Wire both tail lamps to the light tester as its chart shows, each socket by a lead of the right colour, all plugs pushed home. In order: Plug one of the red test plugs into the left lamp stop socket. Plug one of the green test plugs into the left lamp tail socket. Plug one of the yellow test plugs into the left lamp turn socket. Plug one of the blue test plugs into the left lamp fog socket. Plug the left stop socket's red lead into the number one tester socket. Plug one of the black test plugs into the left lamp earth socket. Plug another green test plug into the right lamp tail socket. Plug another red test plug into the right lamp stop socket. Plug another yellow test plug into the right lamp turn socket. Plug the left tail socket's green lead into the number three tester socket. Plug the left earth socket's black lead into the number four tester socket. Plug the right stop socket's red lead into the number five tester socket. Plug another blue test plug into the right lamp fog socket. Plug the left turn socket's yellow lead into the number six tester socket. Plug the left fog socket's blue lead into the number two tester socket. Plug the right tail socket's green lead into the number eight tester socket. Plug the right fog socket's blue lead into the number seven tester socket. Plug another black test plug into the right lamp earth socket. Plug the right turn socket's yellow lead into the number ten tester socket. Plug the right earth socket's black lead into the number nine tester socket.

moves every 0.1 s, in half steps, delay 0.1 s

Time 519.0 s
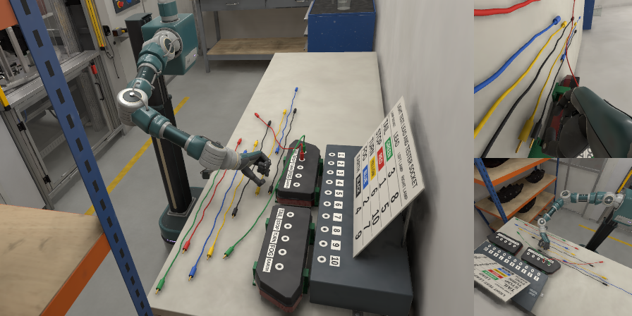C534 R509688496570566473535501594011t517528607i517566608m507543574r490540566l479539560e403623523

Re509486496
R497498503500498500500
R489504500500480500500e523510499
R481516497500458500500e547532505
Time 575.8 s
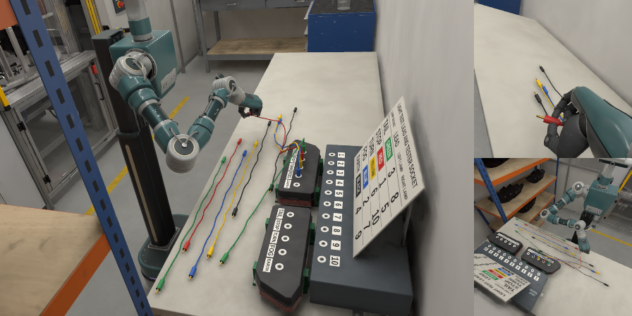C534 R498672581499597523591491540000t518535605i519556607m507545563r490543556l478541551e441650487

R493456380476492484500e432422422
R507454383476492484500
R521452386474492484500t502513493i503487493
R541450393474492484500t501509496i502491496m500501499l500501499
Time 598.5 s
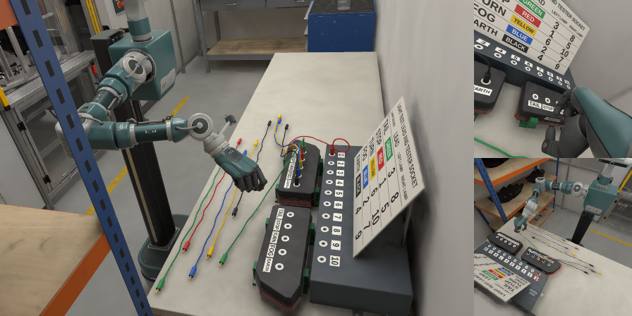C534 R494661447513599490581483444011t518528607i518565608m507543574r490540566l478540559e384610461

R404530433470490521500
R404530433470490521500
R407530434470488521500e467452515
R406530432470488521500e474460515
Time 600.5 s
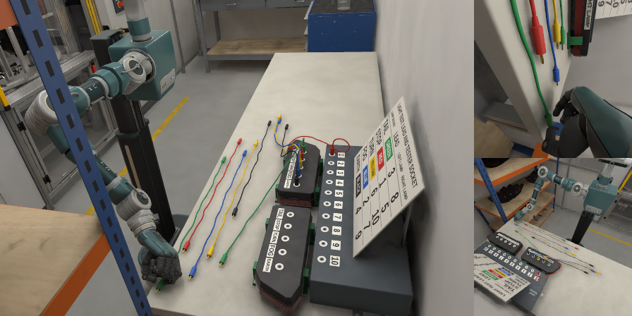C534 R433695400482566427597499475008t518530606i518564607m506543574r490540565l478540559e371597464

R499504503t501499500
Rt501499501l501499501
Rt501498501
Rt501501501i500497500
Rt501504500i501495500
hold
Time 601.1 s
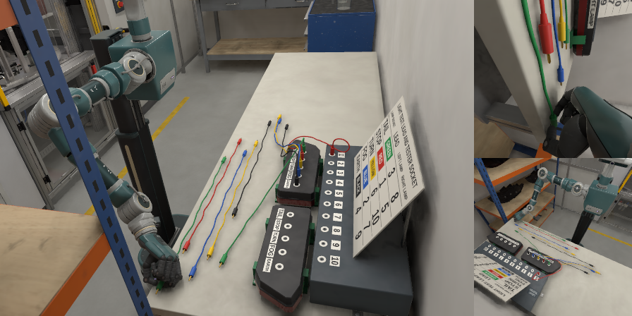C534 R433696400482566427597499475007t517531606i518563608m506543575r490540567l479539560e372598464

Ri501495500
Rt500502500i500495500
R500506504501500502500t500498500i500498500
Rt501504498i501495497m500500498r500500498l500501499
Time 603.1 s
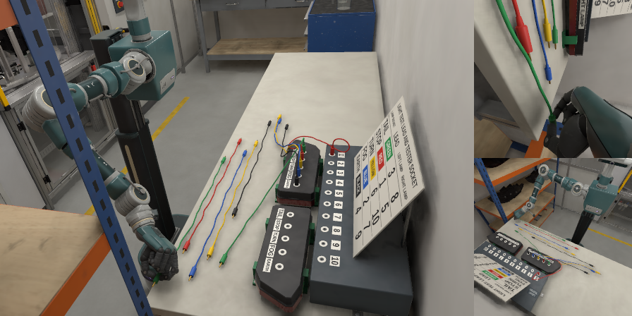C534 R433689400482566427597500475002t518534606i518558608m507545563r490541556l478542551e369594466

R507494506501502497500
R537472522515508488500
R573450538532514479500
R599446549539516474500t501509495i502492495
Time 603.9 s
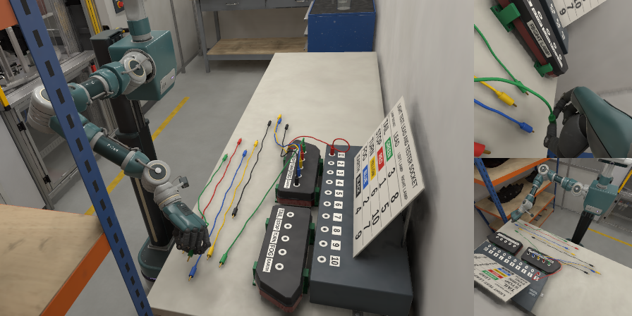C534 R462678413493591459589488457002t518535606i519558608m507545562r490543556l478542551e374597464

R604466551538518472500t501509495i501492495
R604466551538518472500t501508496
R604468551540516471500t501509495
R604468551538516472500t500508496
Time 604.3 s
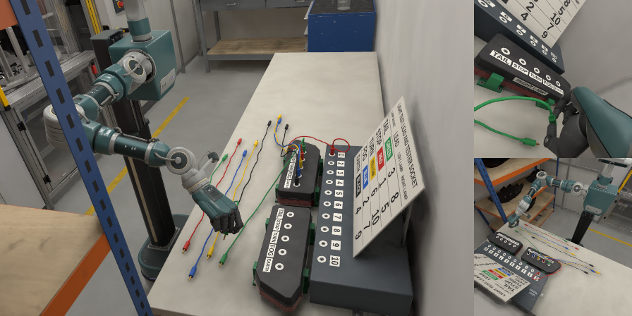C534 R482672423506598483581485443002t518534606i518558608m507545562r490543556l478542551e380606462

R604468549538518472500t501510495i502491495
R604470551538518472500t501509495i502492495e569552500
R604472551538518472500t501510495i502491495
R599482549540518471500t501511494i502489494
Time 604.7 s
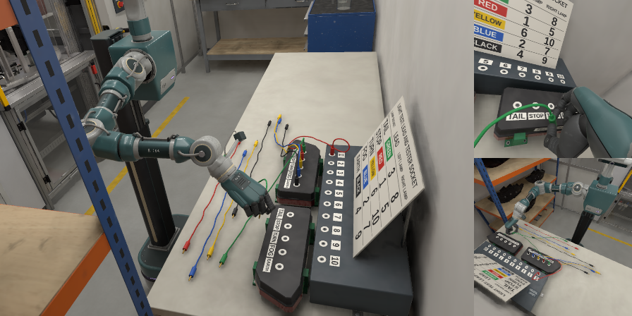C534 R508665436528595513569490428002t518535606i519558608m507545562r490543556l478542551e397621461

R586500543540518471500t501509495i501491495
R552530527530514477500t501511494i501489493
R515550511516510487500t501509495i500491494
R496538501506504493500t501511494i501489493
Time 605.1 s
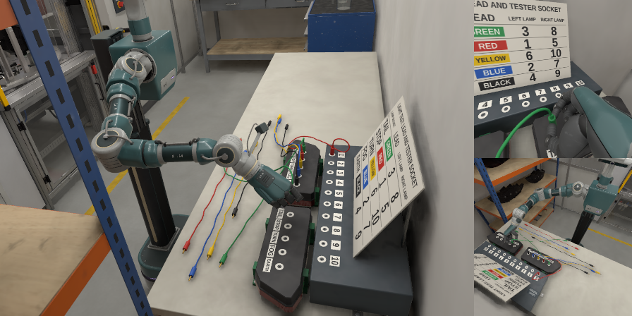C534 R524665443545584531560497420002t518535606i519558608m507545562r490543556l478542551e404628463

R496514500t501508496i501493496
hold
hold
R498498505
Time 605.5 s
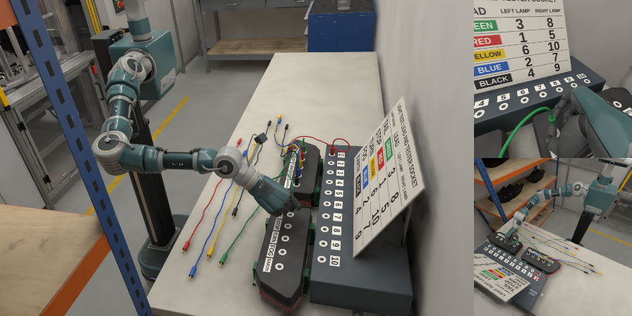C534 R524671443548581532558498419002t517534606i518558608m507545562r490543556l478542551e404630464

hold
hold
hold
R496504501
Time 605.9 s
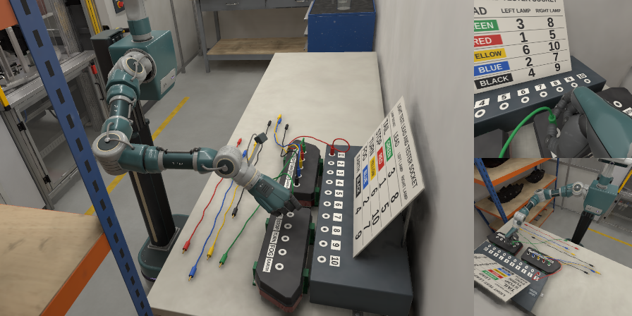C534 R524671443548581532558498419002t517534606i518558608m507545562r490543556l478542551e404629464

R496510501
R496512501
R497512503
R497512503
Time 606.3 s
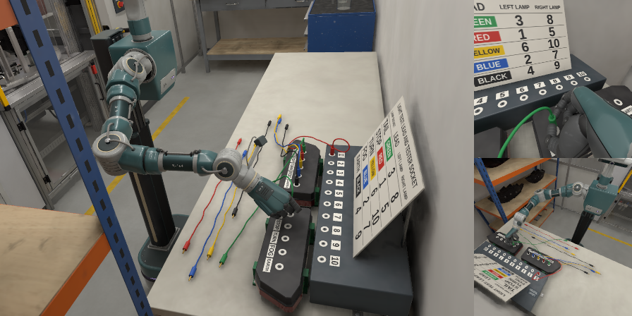C534 R524673443548581532558498419002t517534606i518558608m507545562r490543556l478542551e403630464

R496510501
R496508500
R494508500
R494510500
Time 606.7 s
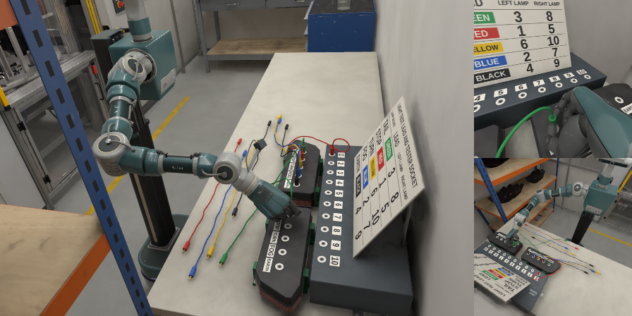C534 R523675443548581532558498419002t518534606i518558608m507545562r490543556l478542551e403631464

R494512502t501510495i502491495
R497512503501502502500t501511494i502489494
R500512504t501513493i503487492
R498512505t501515492i503486491
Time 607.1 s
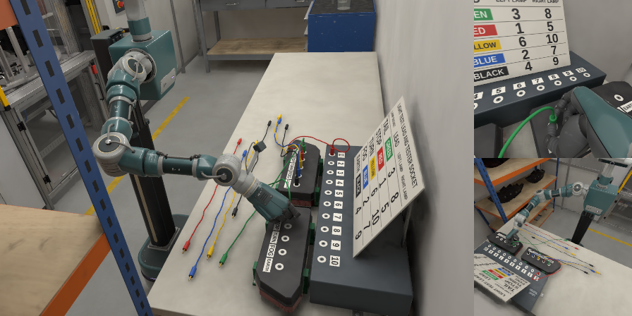C534 R523677442549581532557498418002t518534606i518558607m507545562r490543556l478542551e403631464

R498514505t501517491i503484490
R497516503t501517490
R498518505i503484490
R498518505
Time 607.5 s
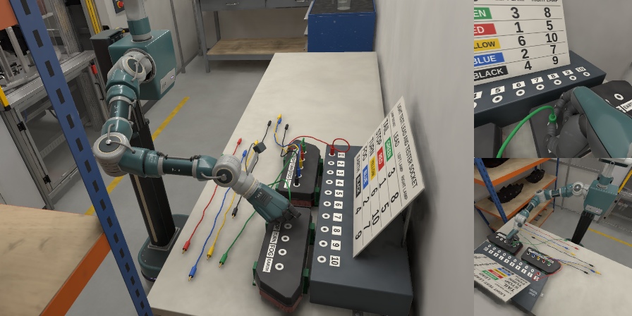C534 R523677442549581532557498418002t519535605i520558607m507545562r490543556l478542551e403632464

R500520504
hold
hold
hold
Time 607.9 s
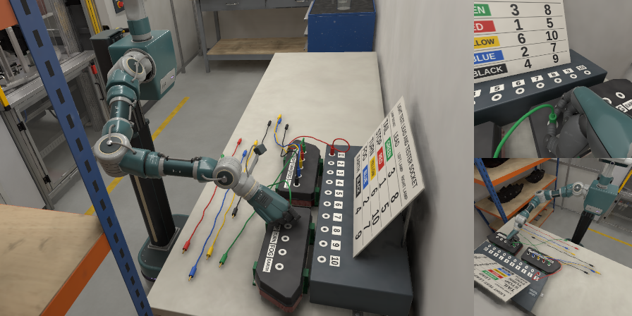C534 R523679442549581532557498418002t519534605i519558607m507545562r490543556l478542551e404632465

hold
R498504505t500509496i501491496
R500498504500500500500t501500500i500499500
R500496504t500499500i500501500
Rt500498500i500502500
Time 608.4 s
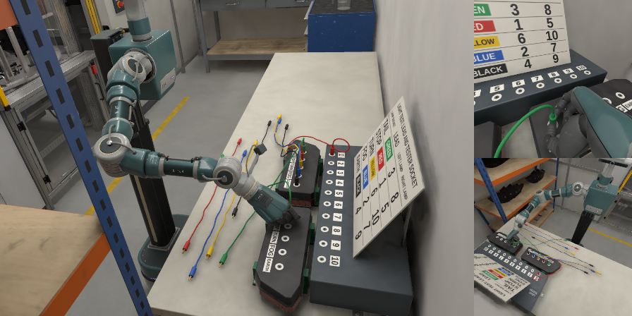C534 R523679442549581532557498418002t519534606i518558608m507545562r490543556l478542551e403632464

Rt500497500i500503500
R496494501t500497500i500503500
R483480494t499495500i499505500m500499504r500500503l500499503
R468460485496500501500t499497500m500499506r500499504
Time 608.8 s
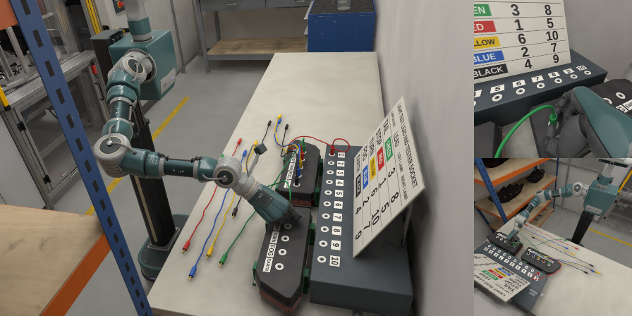C534 R523678442549581532558498418007t519531606i518561607m507545563r490543556l478542551e402631464

R466428485487494510500i499503500m500500507r500498507l501498506
R469402493475488519500m500500506l500499503
R466400501464482527500t500500501m500500506r500500504l500500503
R453418506455480533500r500500502l500500502
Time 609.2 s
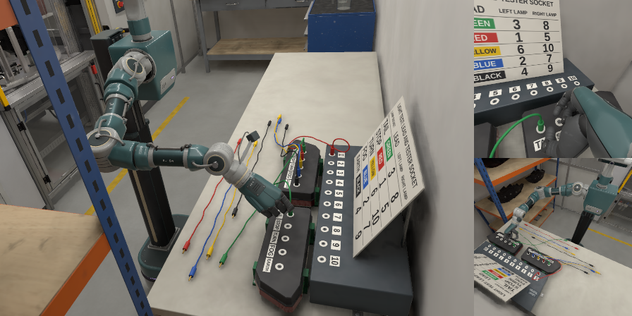C534 R516665439542587526561494421011t518528606i518565608m507544570r490541562l479540556e398624462

R431458504453478534500r500500502
R408498500453478534500
R392532498455480533500r500500502l500500501
R388548499455480533500r500499501
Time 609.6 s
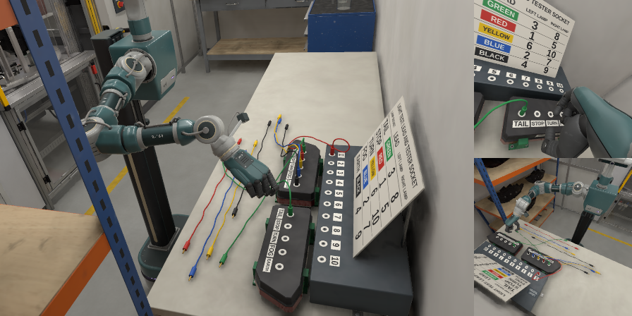C534 R502656438517598498574486435011t518528607i517565608m507544574r490541565l478540558e391615461

R386554500455480533500
R386556500457480532500l501499501
R386556500457480532500e452444515
R385558498457480532500
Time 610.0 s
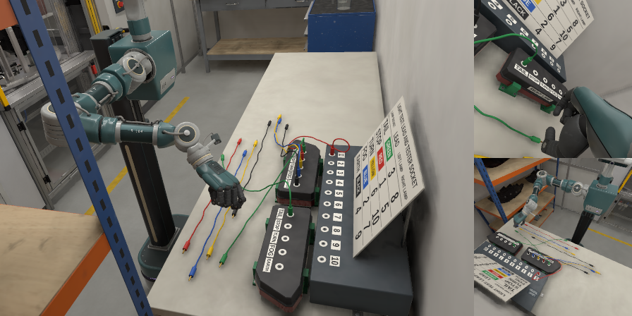C534 R474668436494593463587487453011t518528607i517565608m507544574r490540566l479539559e374598463

R387558498457482532500
R394564499459482531500
R425570502465484527500
R458570502473488519500
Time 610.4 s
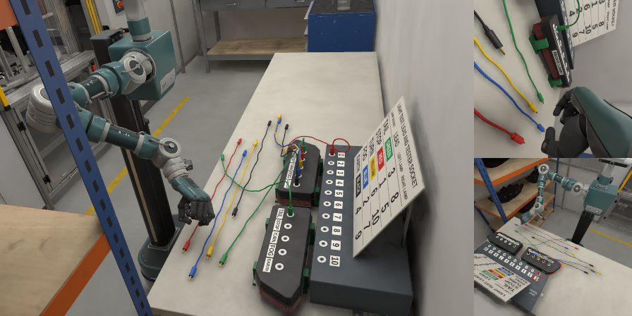C534 R453679434483577438594494467011t518528607i517565608m507544574r490540566l479539560e371593465

R484546502483494511500
hold
hold
hold
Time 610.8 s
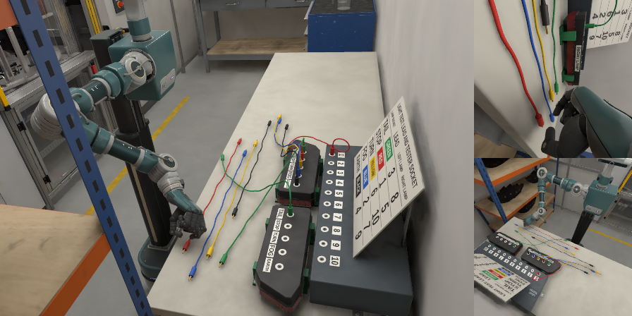C534 R447689434480566427596499473011t518528607i517565608m507544574r490540566l479539560e374598464

R497516497t499502499i500499499
R495534493t500504499i501496499m500500499r500501498l500500499
R495538493503500501500t500501500i500499500m499500500r500501500l500501500
R497530497t500503499i500497499m500500499r500500499l500500499
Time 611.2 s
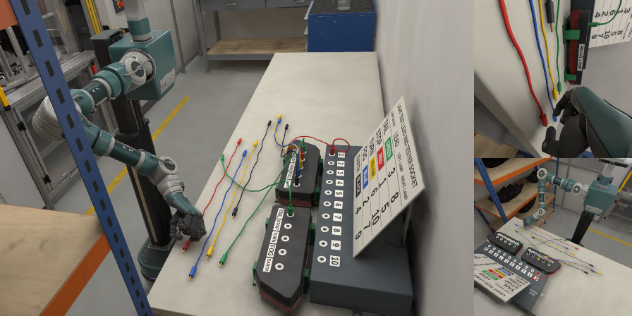C534 R447692433480566427596499473009t517530606i518564607m507544574r490540566l479539559e375600463

R498516501t500499501i500501501m500500501r500500501l500500501
Ri500501501
hold
hold
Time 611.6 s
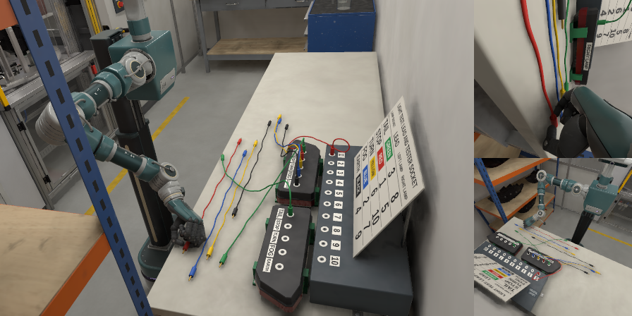C534 R446696433480567428596500473007t517531606i518563607m506544574r490540566l479539560e376602463

Rt501502501i500498501
Rt500504500i500496500
Ri500495500
Rt501504500i501495500
Ri501495500
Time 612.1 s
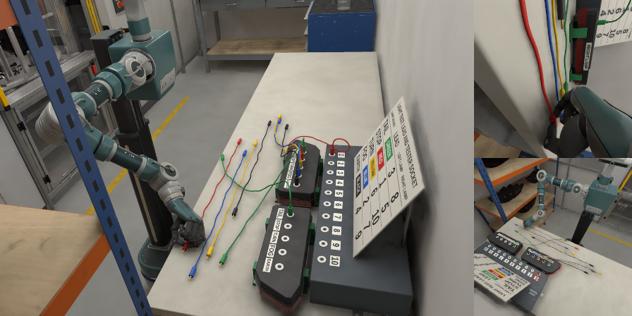C534 R447696432480567428596500473002t517534606i518560608m506544574r490540566l479539560e376602463

R497502503t501500499i501498499
Rt501507495i501492495m500500497r500500498l500500498
Rt502514491i503486491r500500497l501500497
Rt502516491i503485491m500500497
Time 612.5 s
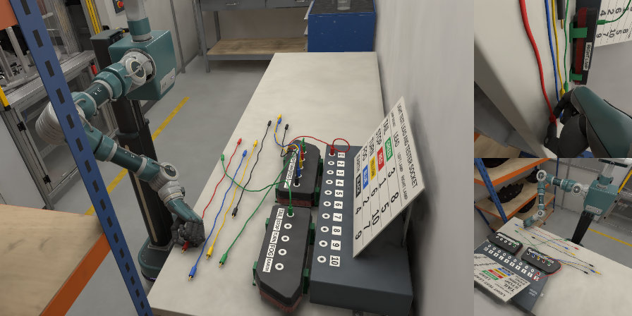C534 R446696432480567428596500473001t517535606i518559607m507544573r490540565l479539559e376602463

Rt502517490i503483490m500500497r500500497l501501497
Rm500500497r500500497
Ri503483490m500500497l500500498
Rm500500497r500500497l500500498
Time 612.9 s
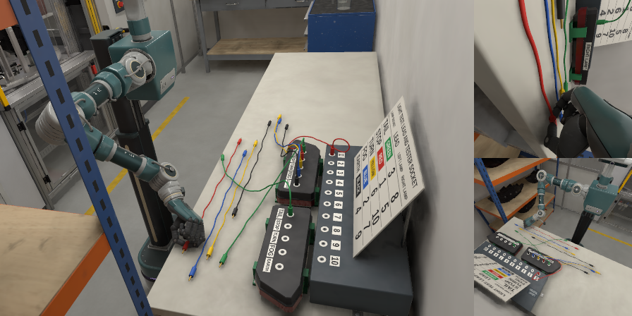C534 R446696432480566428596499473001t517535606i520558607m507544569r490540561l479540555e376602463

hold
R499498503m500500497r500501497l500501498
R503474503503500497500
R516442502508504493500m500500497l500501498
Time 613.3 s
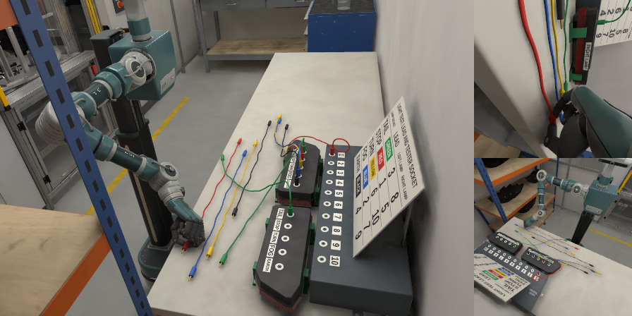C534 R447696432480567428596500473001t517535606i519558608m507544566r491541558l479540553e376602463

R548420500522510485500t502513493i502486492m500501498r499501498l500501498
R579416499533514476500t501509496i501491495m500501498
R600420497538518472500t501508496
R606426496540518471500i502492495r500502499
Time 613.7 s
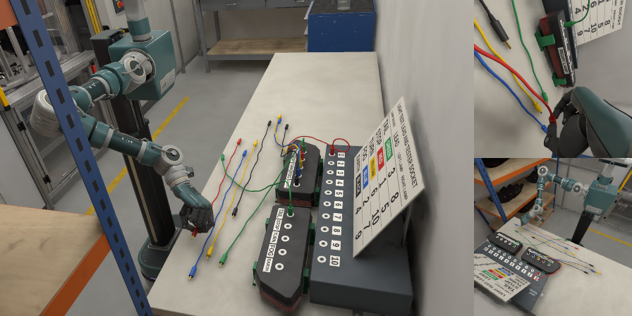C534 R461678432486583446592491463001t517535606i519558608m507545563r490542556l478542551e373597464

R609430498540518471500
R607430498538518472500i501491495
R607432498538516472500i501492495
R607432498540516471500i501491495
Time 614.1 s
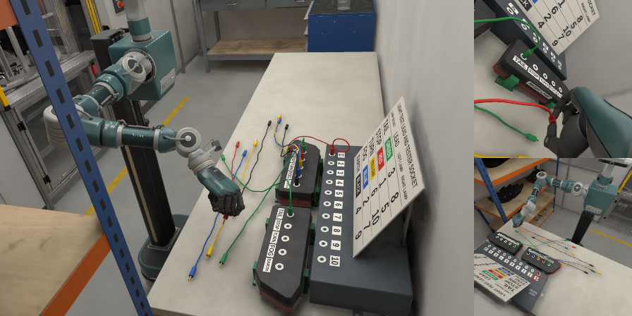C534 R485664432499597474584486448002t517535606i518558608m507545563r490543556l478542551e382608461

R605432499540518471500t501508496i501492496
R604434497538518470500i502491495
R603440498538518470500i502492496e589540503
R598452498539518469500t501509496i502491495e585530507
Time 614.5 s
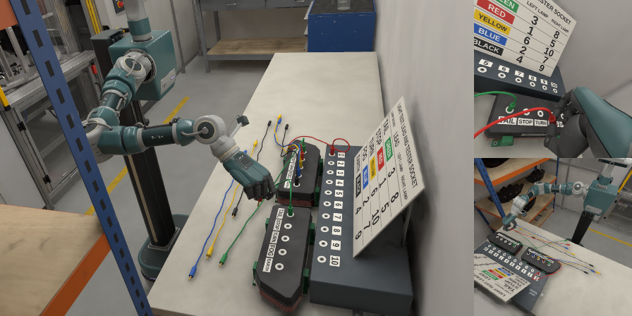C534 R506652432516599499575487435002t517535606i518558608m507545563r490543556l478542551e395617461

R575494498541520469500t501508496i501492495
R547544499541520469500t501510495i501490494
R516578498536518473500t502511494i502489493
R499590498530514477500t502513493i503487492
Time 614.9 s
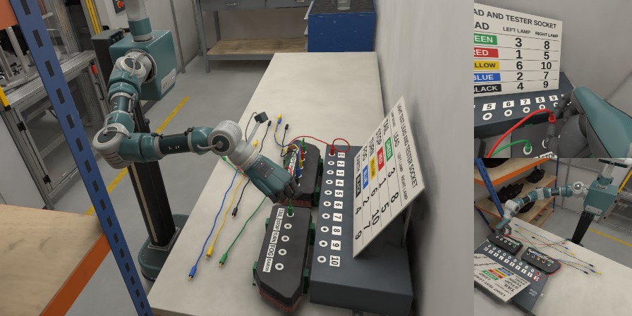C534 R521654432538589524563494423002t517535606i518558608m507545563r490543556l478542551e407623462

R496582500518510486500t502515492i503486491
R497564503508506493500t501511494i502489493
R499534503t501508496i502492496
R497512503
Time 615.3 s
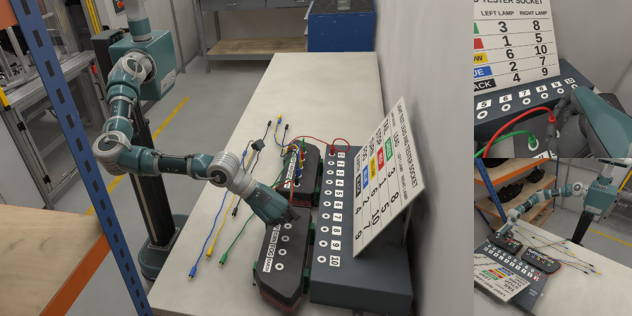C534 R521670432548582532558498418002t518534606i518558608m507545563r490543556l478542551e404630464

hold
hold
hold
hold
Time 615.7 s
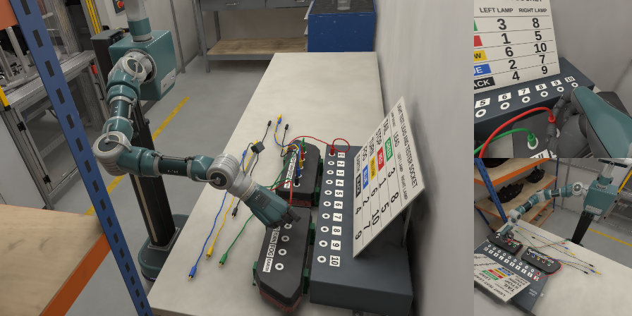C534 R521671432548582532558498418002t518535606i519558608m507545563r490543556l478542551e404630464

hold
R497502503
R495506504
R495510504
R497510503
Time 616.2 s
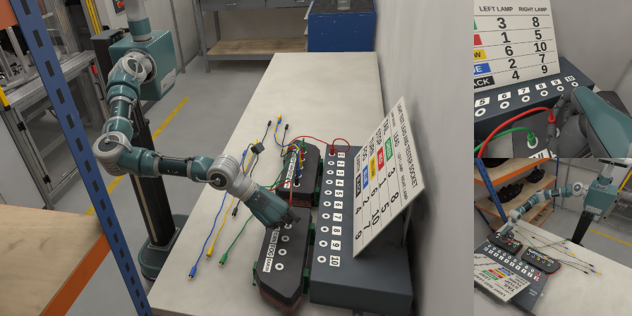C534 R521672432548582531558498418002t518535606i519558608m507545563r490543556l478542551e404630464

R498510501
R496510501
R496508500
R493506499
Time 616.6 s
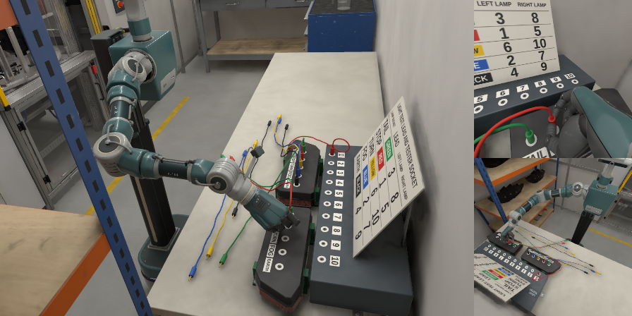C534 R521674432548582532558498418002t518535606i519558608m507545563r490543556l478542551e404631464

R496510500i501491495
R496512501t500510495i501490494
R497514503t500512494i501488493
R499512503t501514492i502487491
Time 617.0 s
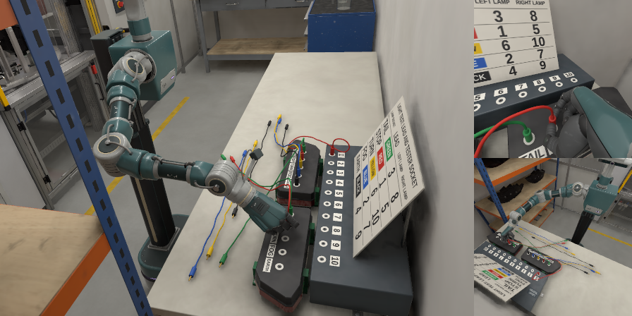C534 R520676431548582531558498418002t519534606i519558608m507545563r490543556l478542551e404632464

R497514503t501516491i503485490
R498516505t501518490i504484489
R498516505
R500518504i503484490
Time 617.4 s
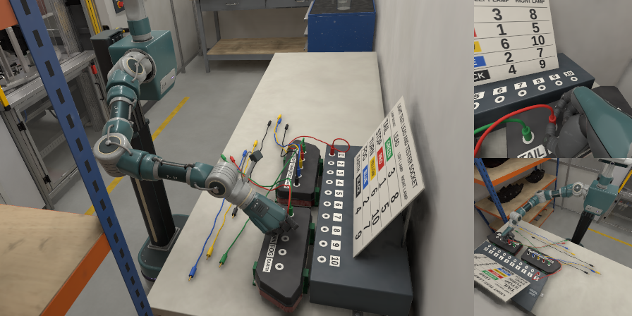C534 R520677431549582531558497418002t520534606i519557607m507545563r490543556l478542551e404632464

R498520505t499518490
R498520505
hold
hold
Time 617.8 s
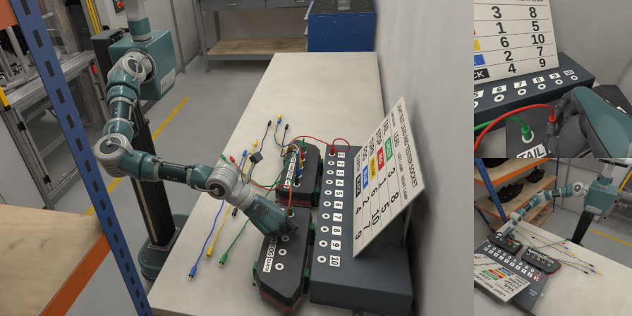C534 R520678431549582531558497418002t520534606i519557607m507545563r490543556l478542551e404633465

R499506503t499509496i502491496
R499500503500500500500t501500500i500499500
R500498504t500499500i500501500
R500496504t500498500i499502500
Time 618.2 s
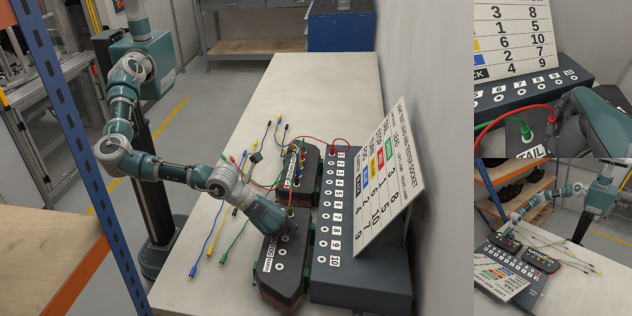C534 R520678431549582531558497418002t520533606i519557607m507545563r490543556l478542551e404633465

Rt499497501i499503500
R496494501t500497501i500503500
R484480493t498495500i499506500m500499504r500498504l500499503
R471462488498498501500t498498499m500499506
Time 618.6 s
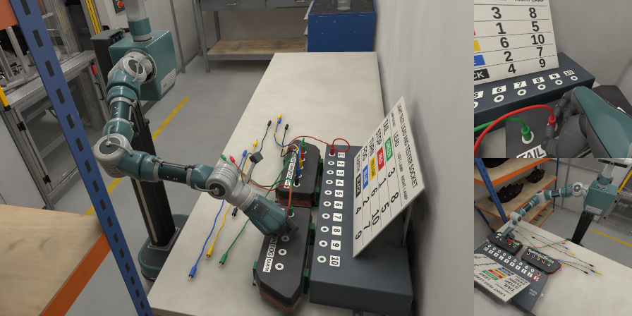C534 R519676430549582531558497418008t520529607i518562607m507544563r490543556l478541551e403632464

R468436489487494510500m500500506r500498507l501498506
R470416495475488519500i500501501m500500506r500500504
R475406501465484525500t499500500i500501501m500500506r500500504l500500503
R473416507458482530500r500500502l500500502
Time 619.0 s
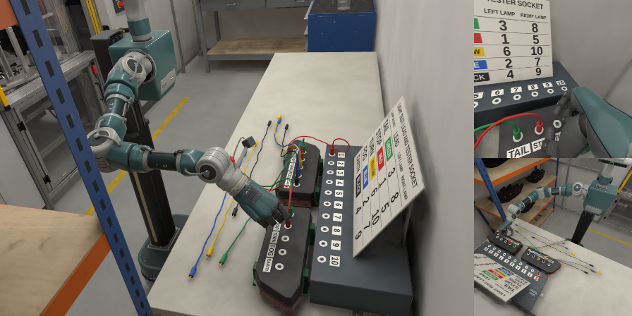C534 R513663428540589523563492422011t518528606i518565607m507544571r490541562l479539557e399625462

R462448508455480533500r500500502l500500502
R447482506455480533500r500500502
R431516506455480533500
R421538506455480533500r500499501
